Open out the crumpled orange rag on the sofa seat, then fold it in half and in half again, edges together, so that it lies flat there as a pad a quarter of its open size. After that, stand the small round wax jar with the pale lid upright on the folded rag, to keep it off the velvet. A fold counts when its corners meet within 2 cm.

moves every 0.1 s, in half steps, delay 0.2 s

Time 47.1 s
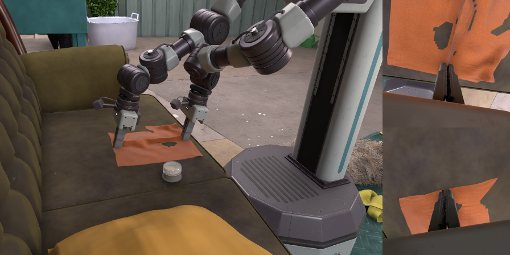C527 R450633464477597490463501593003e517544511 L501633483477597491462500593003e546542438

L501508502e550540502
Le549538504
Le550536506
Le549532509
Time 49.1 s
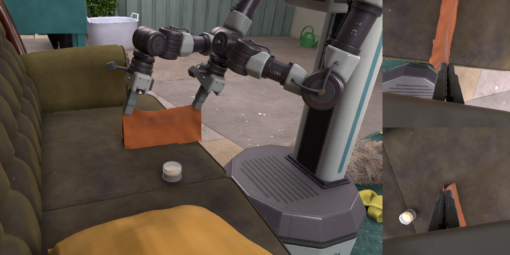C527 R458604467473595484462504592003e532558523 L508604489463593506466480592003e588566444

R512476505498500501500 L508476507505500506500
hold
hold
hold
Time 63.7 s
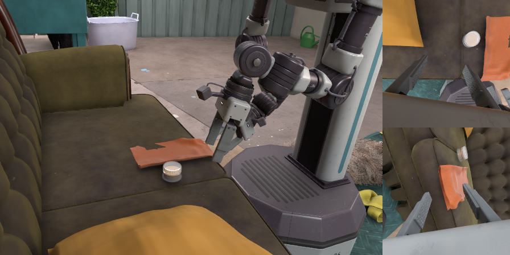C527 R529628475431539439462409484073e562566564 L518600415472595490490508599083e596567455

R469506487
R466506486
R466504486
R471504487
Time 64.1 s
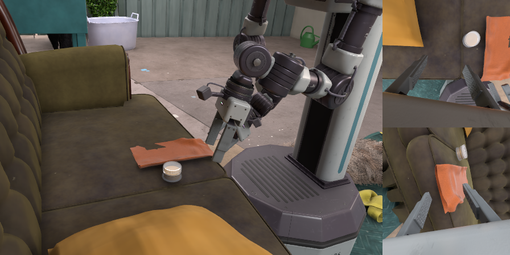C527 R524628473431539440462409484073e559566562 L518601415472595490490508599083e596567455

R477502489500500500495
R488500495
R491494496498500501483
R493492495
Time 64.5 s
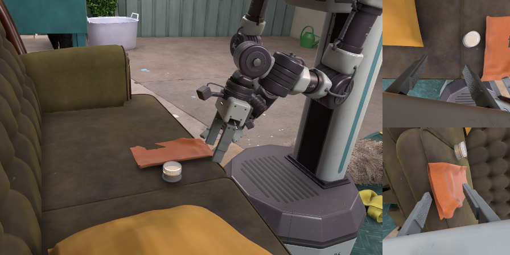C527 R519629471431540440462409484072e556566561 L518600415472595490490508599083e596567455

R496496496499500503476
R501502497
R502504499499500503473
R502502499
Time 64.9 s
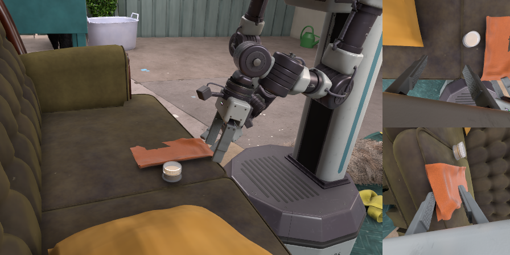C527 R518628470431540440461409484051e555566561 L518601415472596490490508599083e596567455

R504506500500500500475
R504508498500500500500
R504508498500500500482
R504508498
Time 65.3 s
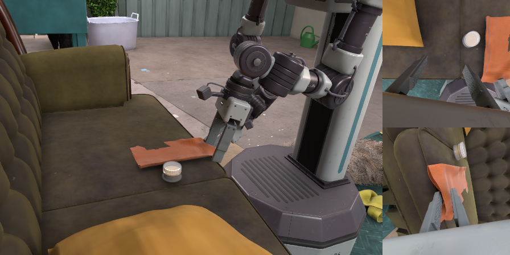C527 R518629470431539439462409484018e556566560 L518600415472595490490508599083e596567455

hold
hold
hold
R500490500502500495500
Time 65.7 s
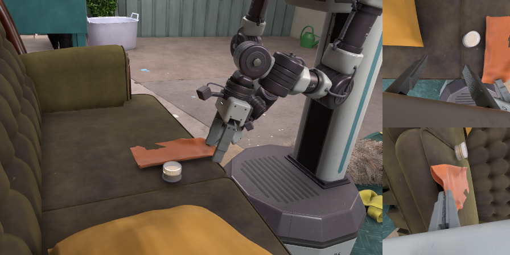C527 R518630470431539439462409484003e557566560 L518601415472595490490508599083e596567455

R495474498505500488500
R487460496509500482500e449484532
R479450490509500478500e437480531
R471446487510500470500
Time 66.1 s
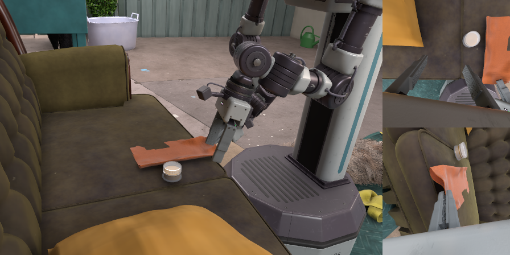C527 R518627470432543440459411483003e555566562 L518601415472595490490508599083e596567455

R465446484513500467500
R459450480513498464500
R458460479513498464500
R458470483513498469500
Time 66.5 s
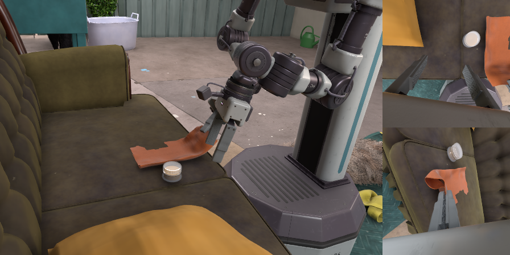C527 R513617467442559444442422477003e542561567 L518600415472595490490508599083e596568455

R464482487512500474500
R469490487511500477500
R469494487511500477500
R464498487511500477500
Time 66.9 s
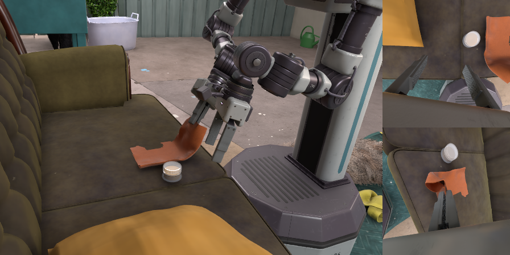C527 R504610464456575449428438470003e528555567 L518601415472596490490508599083e596568455

R465504488510500475500e488506436
R462512487513500471500e463490422
R455518482515500468500e442474406
R454522480515498468500
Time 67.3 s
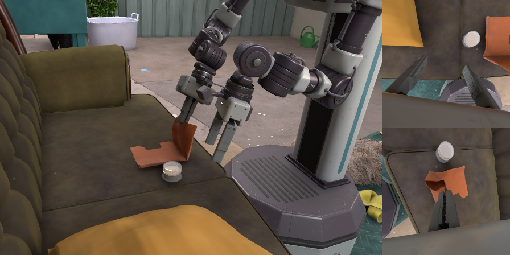C527 R497609461468583455419451467003e526556560 L518600415472595490490508599083e596568455

R460520482514498470500
R472512489509498478500
R487506493505500488500
hold
